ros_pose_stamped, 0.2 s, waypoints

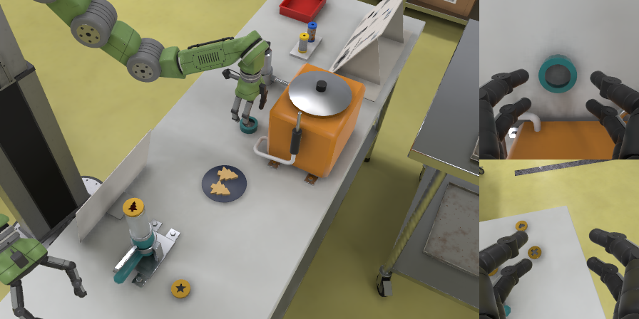R 668 -306 276, 79 -4 -61, -5 -100 0, 66, tips 18 -41 147, 18 41 147, -18 41 147, -18 -41 146. L 525 466 70, 0 0 -100, -13 99 0, 66, tips 18 41 147, 18 -41 147, -18 -41 147, -18 41 146. Base. Camera 1144 -365 1187, -38 48 -80, 78 62 0
right_pose: {position: {x: 0.6676, y: -0.3058, z: 0.2755}, orientation: {x: 0.898, y: -0.022, z: 0.439, w: 0.009}}
right_gripper: {position: 0.0660}
right_thumb: {thumb_x: 0.0180, thumb_y: -0.0412, thumb_z: 0.1467}
right_index: {index_x: 0.0184, index_y: 0.0408, index_z: 0.1466}
right_middle: {middle_x: -0.0184, middle_y: 0.0410, middle_z: 0.1469}
right_ring: {ring_x: -0.0184, ring_y: -0.0410, ring_z: 0.1463}
left_pose: {position: {x: 0.5247, y: 0.4658, z: 0.0701}, orientation: {x: -0.068, y: 0.998, z: 0.001, w: 0.000}}
left_gripper: {position: 0.0662}
left_thumb: {thumb_x: 0.0184, thumb_y: 0.0413, thumb_z: 0.1465}
left_index: {index_x: 0.0184, index_y: -0.0410, index_z: 0.1466}
left_middle: {middle_x: -0.0184, middle_y: -0.0411, middle_z: 0.1466}
left_ring: {ring_x: -0.0184, ring_y: 0.0408, ring_z: 0.1463}
base: {forward: 0.0000, left: 0.0000, turn_left: 0.000}

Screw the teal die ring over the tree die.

right_pose: {position: {x: 0.6678, y: -0.3055, z: 0.2755}, orientation: {x: 0.898, y: -0.022, z: 0.439, w: 0.009}}
right_gripper: {position: 0.0663}
right_thumb: {thumb_x: 0.0181, thumb_y: -0.0415, thumb_z: 0.1467}
right_index: {index_x: 0.0184, index_y: 0.0407, index_z: 0.1466}
right_middle: {middle_x: -0.0184, middle_y: 0.0414, middle_z: 0.1469}
right_ring: {ring_x: -0.0184, ring_y: -0.0413, ring_z: 0.1463}
left_pose: {position: {x: 0.5251, y: 0.4659, z: 0.0669}, orientation: {x: -0.068, y: 0.998, z: 0.001, w: 0.000}}
left_gripper: {position: 0.0657}
left_thumb: {thumb_x: 0.0184, thumb_y: 0.0417, thumb_z: 0.1465}
left_index: {index_x: 0.0184, index_y: -0.0407, index_z: 0.1466}
left_middle: {middle_x: -0.0184, middle_y: -0.0411, middle_z: 0.1465}
left_ring: {ring_x: -0.0184, ring_y: 0.0418, ring_z: 0.1471}
base: {forward: -0.0001, left: 0.0000, turn_left: 0.000}
